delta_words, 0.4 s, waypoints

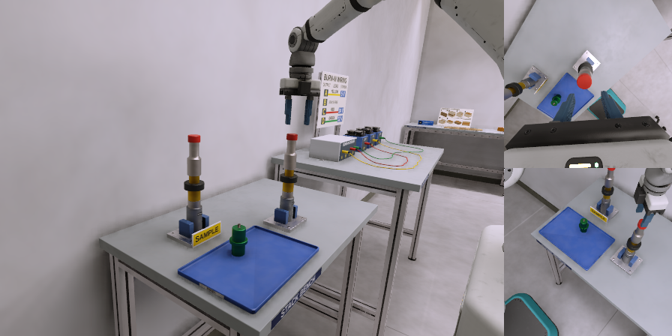R 141 78 915, 1 100 -1, 98 0 22, 49. Base. Camera 417, 1 24 97, 100 -5 0

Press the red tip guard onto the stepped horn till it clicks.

R right 39 up 18 near 69 tipaway 0
